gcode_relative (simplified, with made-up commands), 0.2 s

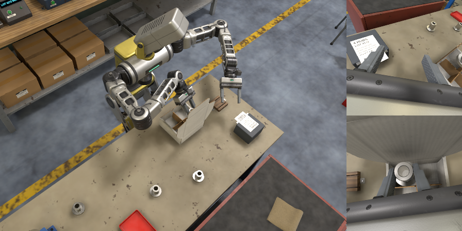R 399 3 154, 64 4 -77, 7 -100 0, 36. L 500 196 173, 64 -62 -46, -69 -72 0, 78. Base. Camera 904 -787 1429, -35 45 -82, 71 70 8

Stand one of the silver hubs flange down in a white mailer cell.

T1 G91 G1 X6.2 Y13.3 Z-24.2 A0.2 B-0.2 C-4.1 S0.2
